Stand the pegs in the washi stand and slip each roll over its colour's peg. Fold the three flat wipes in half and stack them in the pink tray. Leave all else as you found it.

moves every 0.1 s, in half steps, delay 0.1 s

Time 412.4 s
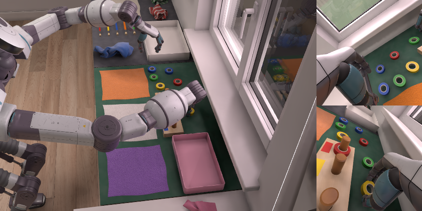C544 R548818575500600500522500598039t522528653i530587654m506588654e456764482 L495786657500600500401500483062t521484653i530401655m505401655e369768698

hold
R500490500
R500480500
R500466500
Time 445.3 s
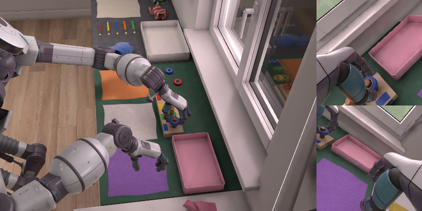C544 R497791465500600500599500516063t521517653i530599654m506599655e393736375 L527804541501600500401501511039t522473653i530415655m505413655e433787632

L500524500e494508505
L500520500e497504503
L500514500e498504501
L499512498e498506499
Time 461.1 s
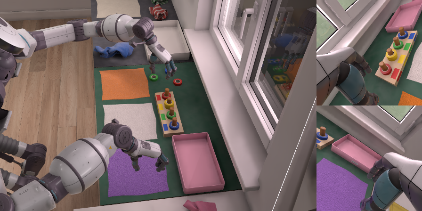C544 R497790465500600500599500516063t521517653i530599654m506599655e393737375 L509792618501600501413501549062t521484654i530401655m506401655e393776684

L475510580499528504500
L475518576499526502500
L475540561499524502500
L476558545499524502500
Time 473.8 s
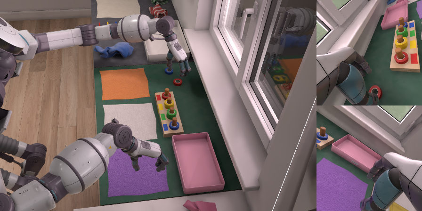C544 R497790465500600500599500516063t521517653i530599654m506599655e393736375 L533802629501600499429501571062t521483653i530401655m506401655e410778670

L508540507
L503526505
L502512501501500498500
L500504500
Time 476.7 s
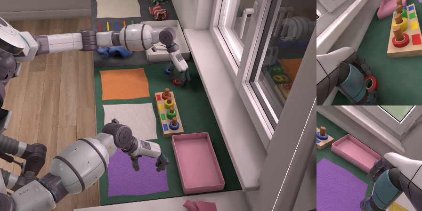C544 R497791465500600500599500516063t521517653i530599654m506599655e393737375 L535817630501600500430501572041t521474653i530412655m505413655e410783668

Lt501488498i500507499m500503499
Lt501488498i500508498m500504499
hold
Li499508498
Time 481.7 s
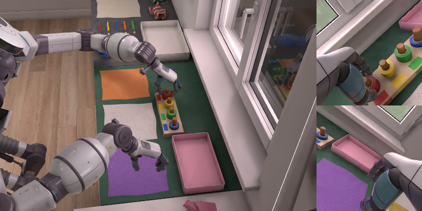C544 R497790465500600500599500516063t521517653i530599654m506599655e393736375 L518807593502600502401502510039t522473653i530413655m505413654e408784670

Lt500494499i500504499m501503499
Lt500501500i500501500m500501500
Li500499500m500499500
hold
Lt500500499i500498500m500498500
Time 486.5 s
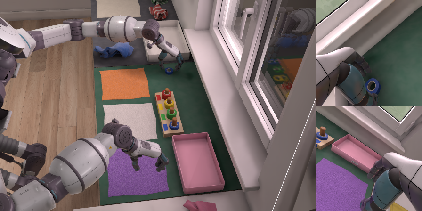C544 R497791465500600500599500516063t521517653i530599654m506599655e393737375 L524814654500600499400501505062t522483653i530401655m506401655e389779686

L500518500
L500516500
hold
hold
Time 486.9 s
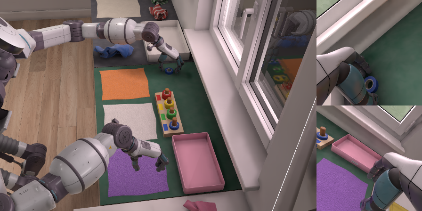C544 R497791465500600500599500516063t521517653i530599654m506599655e393737375 L524818654500600499400500505062t522483653i530401655m506401655e388780686

L501500498
hold
hold
hold
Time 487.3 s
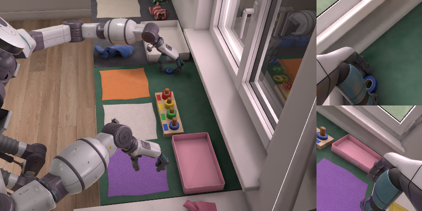C544 R497791465500600500599500516063t521517653i530599654m506599655e393737375 L524818653500600499400501505062t522483653i530401655m506401655e388780685

Lt500496500i500504500m500504500
Lt500495500i500505500m500505500
Lt500495500i500505500m500505500
Lt500496500i500506500m500505500
Lt500496500i500506500m500505500
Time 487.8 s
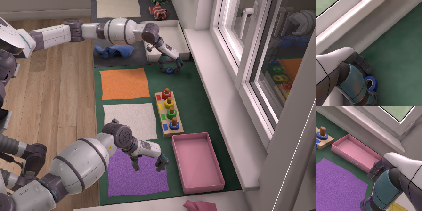C544 R497791465500600500599500516063t521517653i530599654m506599655e393737375 L524818653501600499400501505050t522478653i530407655m506407655e388780685

Li500506500m500505500
Lt499497500i500506500m500505500
Lt499497500i500506500m500505500
Lt500501500i500506500m499500500
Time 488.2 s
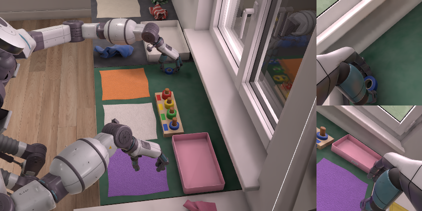C544 R497791465500600500599500516063t521517653i530599654m506599655e393737375 L524818653501600499400501505042t521476653i530415655m506412655e388780685

Lt500498500i500502500m500501500
Lt501491499i500504499m500502499
Lt501488498i500505498m500503499
Lt501491499
Lt501491499i499506498m500503499
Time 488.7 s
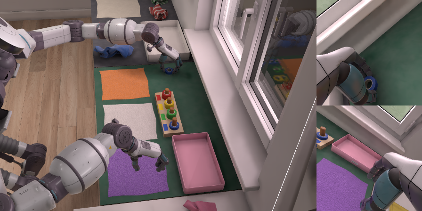C544 R497791465500600500599500516063t521517653i530599654m506599655e393737375 L524818653501600499400501505040t522474653i530416655m506413655e388780685

hold
hold
L500492500
L500480500
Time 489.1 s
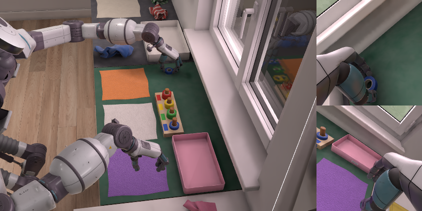C544 R497791465500600500599500516063t521517653i530599654m506599655e393737375 L524817653500600499400500505040t522475653i530416654m506413654e388780685

L500462500
L501450498e505478504
L497438491
L496430480
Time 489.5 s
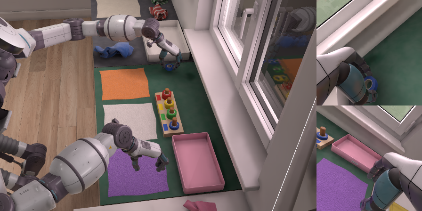C544 R497790465500600500599500516063t521517653i530599654m506599655e393736375 L524807653501600499400501505040t522475653i530416654m506413654e389776686

L492430466
L490434451502498501500
L492448437
L496464425t500489498
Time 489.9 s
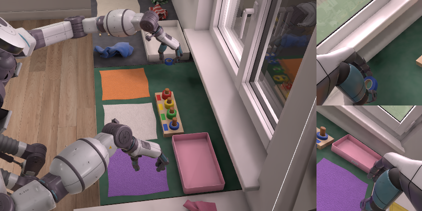C544 R497790465500600500599500516063t521517653i530599654m506599655e393736375 L522793643501600500400501504040t522475653i530416654m506413654e393773685

L500484418499502502500t500488498i500507499m500504499e531498480
L505496416t500486497i500508498e532500476
L505500416500502500500
L505500416500502500500t500485498i500510498m501506499
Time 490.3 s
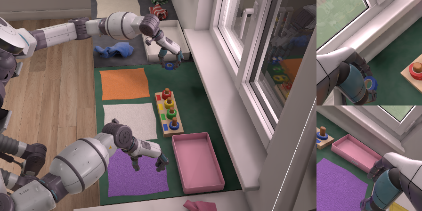C544 R497790465500600500599500516063t521517653i530599654m506599655e393736375 L523791625501600500400501505039t521474653i530416654m505413654e400773680

L505502416t500488498i500509498
L505500416500502500500t500489499i500508499m500505499
L505500414t501489498
L505500416t501489498i500507499e538504464
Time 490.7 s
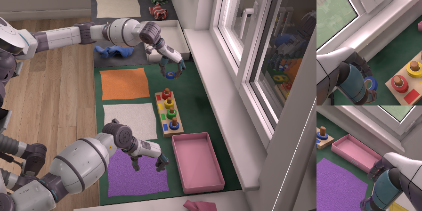C544 R497791465500600500599500516063t521517653i530599654m506599655e393736375 L524791607500600500400500507039t521474653i530416655m505413655e408776672

L507500416500502500500t501488498e538502464
L505500416t501487498i499508498e540504460
L505502414e539506455
L505500414498502499500e537504455
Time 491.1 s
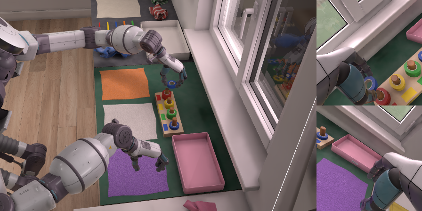C544 R497790465500600500599500516063t521517653i530599654m506599655e393736375 L525791589500600500400500507039t521474653i530416655m505413655e417777663

L505500416t501489498i500507498
L504500418500502500500
L505502416
L505502414
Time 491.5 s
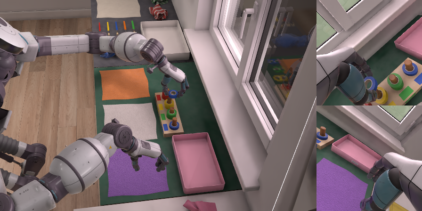C544 R497790465500600500599500516063t521517653i530599654m506599655e393736375 L526791570500600500400500509039t521474653i530416655m505413655e425778653

L505500414500502500500e535498446
L505498416e535494448
L504500418501502498500e532498445
L504502420e530498444
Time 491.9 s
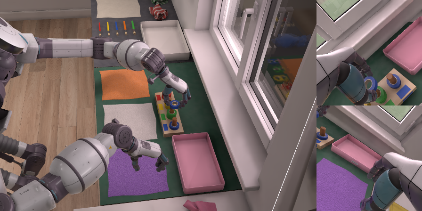C544 R497791465500600500599500516063t521517653i530599654m506599655e393737375 L527792552500600500401500510039t521474653i530416655m505413655e433778641

L505504430
L504508447
L501514471
L499518489498502499500
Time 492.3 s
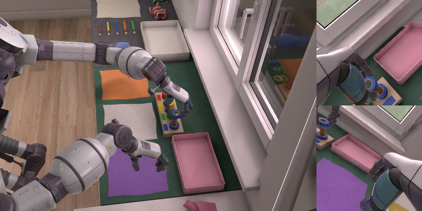C544 R497791464500600500599500516063t521517653i530599654m506599655e393736375 L528793541501600500401501510039t521474653i530416655m505413655e437778632

L500514500
hold
hold
hold
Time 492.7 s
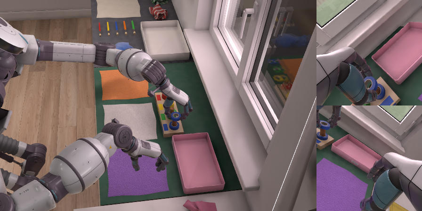C544 R497790465500600500599500516063t521517653i530599654m506599655e393736375 L528795541501600500401501511039t521474653i530416655m505413655e436779632

L498504501502498501500
L496508501504498499500
L496510499504500499500
L498512499
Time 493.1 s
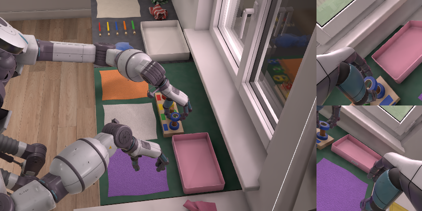C544 R497791465500600500599500516063t521517653i530599654m506599655e393736375 L527796541501600502401501510039t521474653i530416655m505413655e436780632

L500514500
L499514502
L499514502
L500516500
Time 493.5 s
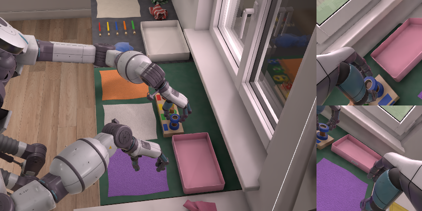C544 R497791465500600500599500516063t521517653i530599654m506599655e393736375 L527799541501600502401501510039t521474653i530416655m505413655e435781632

L501522498
L500524500
L500524500
L500520500
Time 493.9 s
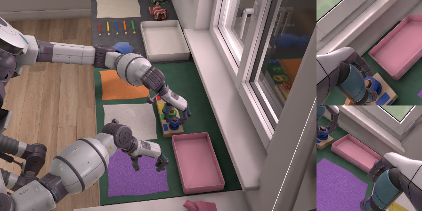C544 R497791465500600500599500516063t521517653i530599654m506599655e393736375 L527804541501600502401501510039t521474653i530416655m505413655e434784633

L498516499
L498510499
L500506500
hold
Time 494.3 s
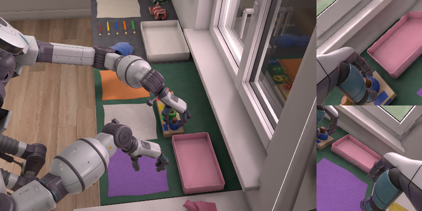C544 R497791465500600500599500516063t521517653i530599654m506599655e393736375 L527807541501600502401501511039t521474653i530416655m505413655e434785633

hold
Lt501492499i500505499m501503499
Lt500497500i500502500m500501500
Lt500501500i500499500m500499500
hold
Lt500501500i500499500m500499500
L500500500i500499500m500499500
Lt500503500i500497500m500497500
Lt500506500i500492500m500493500
Li500490500m500493500
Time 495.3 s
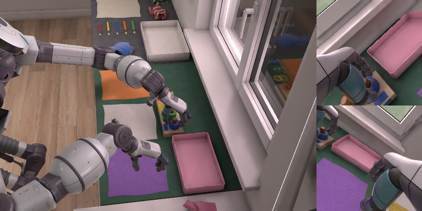C544 R497791465500600500599500516063t521517653i530599654m506599655e393736375 L527807541501600502401501511046t521478653i530413655m505410655e434785633

Lt500502500
Lt500499500
hold
hold
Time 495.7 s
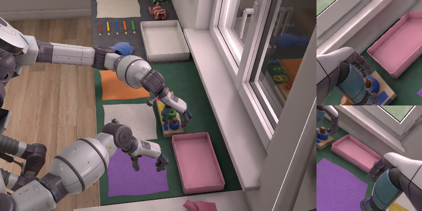C544 R497791465500600500599500516063t521517653i530599654m506599655e393736375 L527807541501600502401501511056t521481653i530404655m505404655e434785633

hold
R498502499 L500490500e504488501
R497504497 L500480500
R495508496501498498500 L500464500
R495512496 L499456498
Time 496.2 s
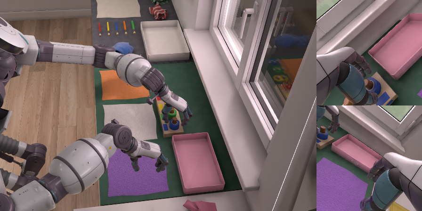C544 R496791464501600500599499517063t521517653i530599654m506599655e392737374 L527803541501600502401501510056t521480653i530404655m505404655e435783633

R494514494500498500500 L492444493
R492514493500496500500 L481444486500498500500
R490516491 L463468472500496500500e509486490
R488518490502496499500 L444496458500494500500e505502489
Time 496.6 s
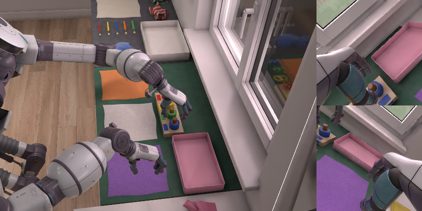C544 R495795463501600500598499519063t521517653i530599654m506599655e390738373 L523792537501600502400501509056t521480653i530404655m505404655e437779631

R486524490502494499500 L436512451500492500500e503514484
R486526490 L434514450500492500500
R485528487501496498500 L434514450500494500500
R485528487501494498500 L436516451500494500500
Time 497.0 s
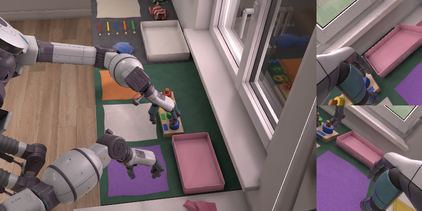C544 R492800460502600501597498522063t521517653i530599654m506599655e385741371 L509795527502600501400502504056t521480653i530404655m505404655e437783627

R486528490501494498500 L436514451500494500500
R490528491500496500500 L436512451500492500500e506514468
R494528494 L436516451499492502500e504514466
R497526497500498500500 L436518451499494502500e503518463
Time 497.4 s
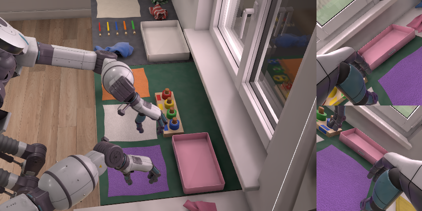C544 R490806458502600501597497525063t521517653i530599654m506599655e382742369 L495798517503600500400503498056t521480653i530404655m505404655e438786621

R498524499 L440530457500496500500e500524466
R498520499 L450540466
R500516500 L461546476
R499514502 L474542484
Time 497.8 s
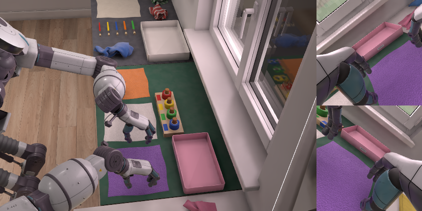C544 R489810458502600501596497526063t521517653i530599654m506599655e382743369 L484806509503600500400503496056t521480653i530404655m505404655e437792615

R499510502 L483534488
R500508500 L488522492
L493510496500498500500
hold
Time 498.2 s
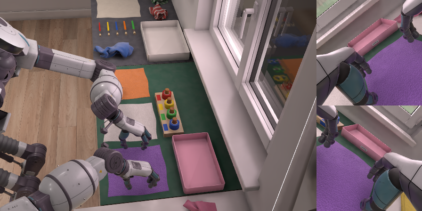C544 R489812458502600501596497526063t521517653i530599654m506599655e382744369 L481811507503600500400503496056t521480653i530404655m505404655e436796614

hold
hold
R500506500t500505500i500497500m500496500 L502508501t500496500i500504500m500505500
R500514500t500507500i500495500m500495500 L501514502t500497499i500502499m500502499
R500518500i500495500m500495500 L499518502499502502500t501492499i499505499m501503499
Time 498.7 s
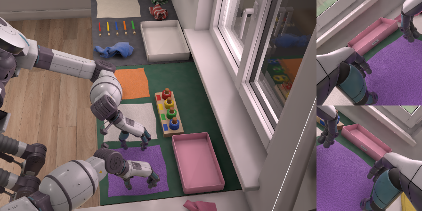C544 R489813458502600501596497526056t521520653i530596654m506596655e382744369 L481813507503600501400503495051t521478653i530406655m505407655e435797615

R500516500t500504500i500495500m500495500 L499518502t500498500i500503500m500502500e497504510
R500514500t500501500i500499500m500499500e504498501 L499516502t500498500i500502500e498502508
R500512500t500506499i500496499m500498499 L499514502t500493499i500505499m500504499
R500508500t500501500i500498500m500499500 L499512502t500501500i500500501m501500500
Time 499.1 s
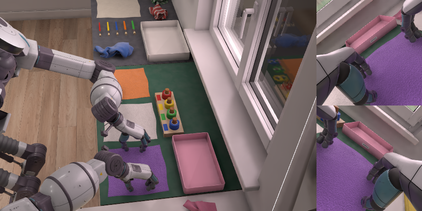C544 R489816458503600501596497526047t522525653i530592654m506592654e383744370 L481816507502600500400502496043t522473653i530410654m506409654e434798616

R498510499t500503500i500497500m500498500 L500510500i500499500m500499500
R500508500t500498500i500500501m500499500 L502508501
R500506500 L500506500i500499500
R500504500i500501500 L500504500
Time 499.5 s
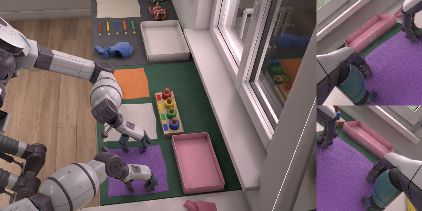C544 R489818458502600501596497526044t521526653i530591655m506591654e383745370 L481818508502600500400502496046t522475653i530409654m506409654e434799616

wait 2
Rt500502500i500496500m500497500 Lt500498501i500504500m500503500
Rt500503500m500496500 Lt500496500i500505500m500505500
Ri500495500m500496500 Li500505500
Rt500503500i500495500m500496500 Lt500495500i500505500m500505500
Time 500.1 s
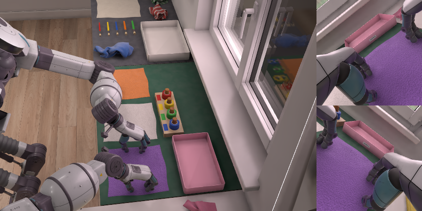C544 R489818458502600501596497526040t521527653i530587655m506587654e383745370 L480818507502600500400502496041t522474653i530413655m506412654e434799616

Rt500503500i500495500m500496500 Li500505500m500505500
Rt500504500i500495500m500496500 Lt500495500i500505500m500505500
Ri500495500m500496500 Lt500499500i500505500m500505500
Rt500505500i500495500m500496500 Li500505500m500505500
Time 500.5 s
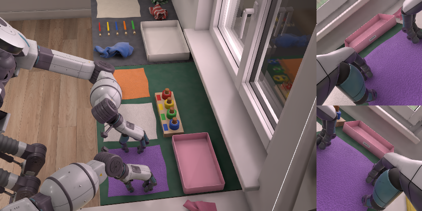C544 R489818458502600501596498526033t521528653i530581655m506583654e383745370 L480818507502600500400502496034t521473654i530419655m506418654e434799616

Rt500505500i500495500m500496500 Li500505500m500505500
Rt500501500i500495500m500496500 Li500506500m500505500
Ri500495500m500496500 Li500506500m500505500
Ri500495500m500496500 Li500506500m500505500
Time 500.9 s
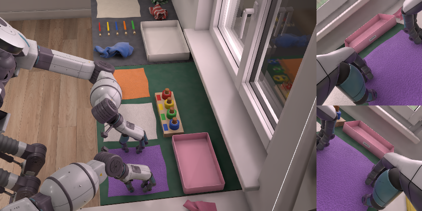C544 R489818458502600501597498526027t521528653i530575655m506577654e383745370 L480818507502600500400502496027t521473654i530426655m506425654e434799616

Ri500495500m500496500 Li500506500m500505500
Ri500495500m500496500 Li500506500m500505500
Ri500494500m500496500 L502506501i500506500m500505500
Ri500494500m500495500 Li500507499m500505500
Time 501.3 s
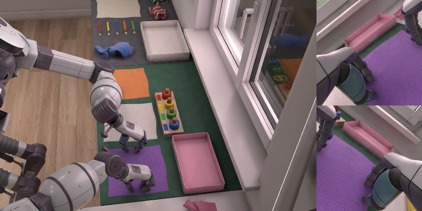C544 R489818458502600501597498526022t521528653i530568655m506572654e383745370 L480818507502600500400502496021t521473654i530433655m506431655e434799616

Ri500494499m500495500 Li500506499m500505500
Ri500495499m500495500 Lm500505500
Rm500495500 Lt500490499i500503499m500501499
Rm500495500 Lt501480497i499508497m500504498
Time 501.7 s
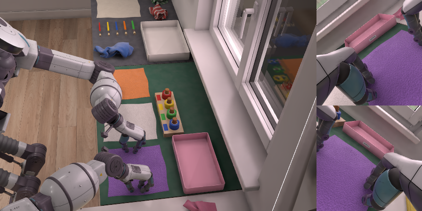C544 R489818458502600501597498526015t521528653i530562654m506566654e383745370 L480818507502600500400502496014t522473654i530439654m506437655e434799616

Ri500499500m500495500 Lt502472493i499513494m501506496
Rt501511499i500497499m500499499 Lt502474493i499513494m501507497
Rt501520497i499491497m500497498 Lt500502502i500495502m500498502
Rt502529493i499486494m500495497 Lt500500501i500497501
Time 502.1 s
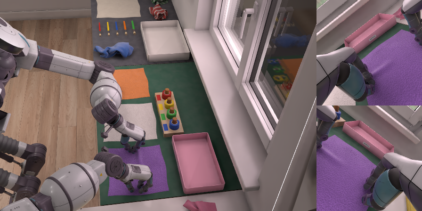C544 R489818458502600501597498526008t521532653i530559654m506561654e383745370 L480818508502600500400502496000t521457651i530444652m507443651e434799616

Rt502523493i499488494m500494497 Lt501490498i500505498m500500501
Rt500497502i500504502m500502502 Lt502481494i499512495m500506497
Rt500500502m500503503 Lt503479493i499513494m500507497
Rt501502501 Lt503480493
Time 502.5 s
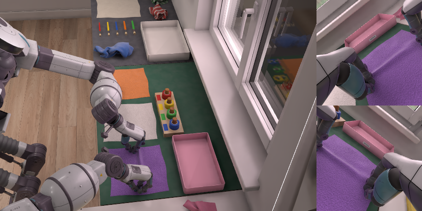C544 R489818458503600501596497526000t521543652i530559654m506559653e383745370 L480818507502600500400502496000t521455652i529442653m506443652e434799616

Rt501505501
Rt501506500
R502502501t501506500 L500500500
R502502501t501508499
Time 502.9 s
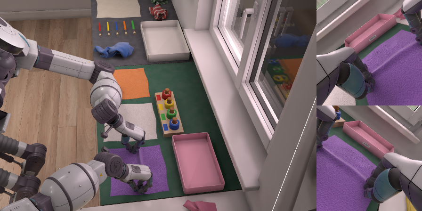C544 R489818458502600501596497526000t521545654i530560654m506560654e383745370 L480818508502600500400502496000t521454652i530442653m506444652e434799616

Rt501508499
Rt501509499
Rt501508498i500498499
R502504499t501504498i500501500m500503500 L502502501t503486495i499509496m500499499
